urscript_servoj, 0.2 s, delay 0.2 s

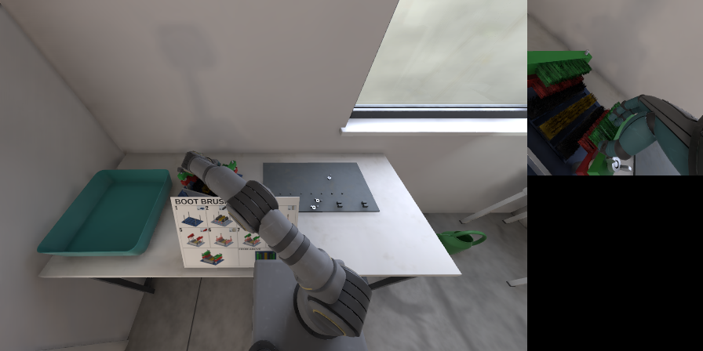R joints -53 55 -12 60 -29 51 76, 527 377 144, 0 0 -100, 98 -22 0, 35, tips 12 16 104, 20 63 105, 5 64 105. Torso joints 580. Base. Head 0 50. Camera 17 160 748, 64 0 -77, 0 -100 0
servoj([-0.9269, 0.9539, -0.2015, 1.0389, -0.5072, 0.8870, 1.3252])
rq_move(145)
set_thumb([0.012, 0.016, 0.104])
set_index([0.020, 0.063, 0.105])
set_middle([0.005, 0.064, 0.105])
set_torso([0.580])
set_base([0.000, 0.000, 0.0000])
set_head([-0.0004, 0.8714])

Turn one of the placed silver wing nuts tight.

servoj([-0.8854, 0.8843, -0.2177, 1.1671, -0.5153, 0.7961, 1.3029])
rq_move(137)
set_thumb([0.013, 0.015, 0.104])
set_index([0.020, 0.064, 0.105])
set_middle([0.005, 0.064, 0.104])
set_base([0.000, 0.000, 0.0001])
